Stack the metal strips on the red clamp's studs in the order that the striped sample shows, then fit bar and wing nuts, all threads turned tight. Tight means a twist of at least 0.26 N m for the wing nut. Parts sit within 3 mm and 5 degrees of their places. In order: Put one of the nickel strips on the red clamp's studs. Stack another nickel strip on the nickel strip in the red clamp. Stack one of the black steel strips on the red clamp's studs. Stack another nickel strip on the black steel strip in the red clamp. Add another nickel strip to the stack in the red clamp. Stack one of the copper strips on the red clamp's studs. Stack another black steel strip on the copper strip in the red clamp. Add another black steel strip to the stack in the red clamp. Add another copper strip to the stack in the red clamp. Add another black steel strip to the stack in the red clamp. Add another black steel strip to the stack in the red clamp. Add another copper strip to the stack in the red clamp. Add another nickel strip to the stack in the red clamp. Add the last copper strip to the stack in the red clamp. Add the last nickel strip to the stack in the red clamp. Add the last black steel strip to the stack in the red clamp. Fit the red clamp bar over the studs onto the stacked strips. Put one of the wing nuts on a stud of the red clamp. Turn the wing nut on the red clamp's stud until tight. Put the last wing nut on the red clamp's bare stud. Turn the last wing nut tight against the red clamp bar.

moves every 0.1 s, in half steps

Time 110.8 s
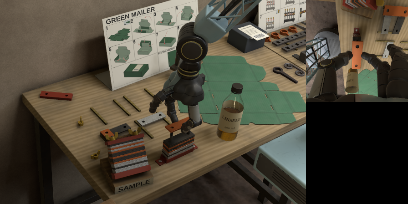C536 R542720528499600504440497580023t500476675i530595676m500522677r470595676e614559512

R502534499
R500552500
R498552501
R500540500t500521491m500467485
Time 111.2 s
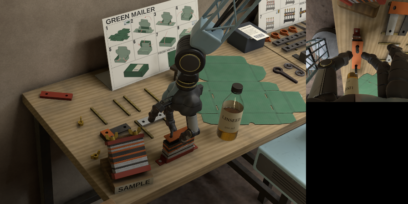C536 R542729528500600504440497580023t500476675i530595676m500522677r470595676e606563514

R503522501t500507497m500488496
R501510502t500499500m500500501
Rm500501500
hold
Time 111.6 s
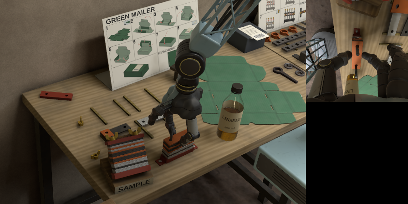C536 R542731528499600504440497580028t500473676i530595676m500524678r470595676e604564514

Rt500500499m500500499
R500500500t500498499m500502499
Rt500496500m500504500
Rt500496500m500504500
R500496500t500498500i500510495r500510495
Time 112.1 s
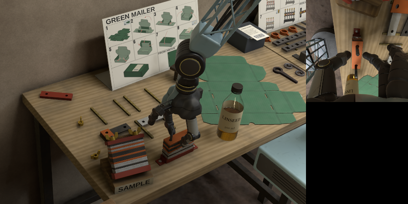C536 R542731528499600504440497580035t500470675i530595676m500528678r470595676e604564514

R502478499i500517491r500517491
R501458502i500517490r500517490
R494434515i500516489r500516489
R485426530497502499500i500514490r500513490
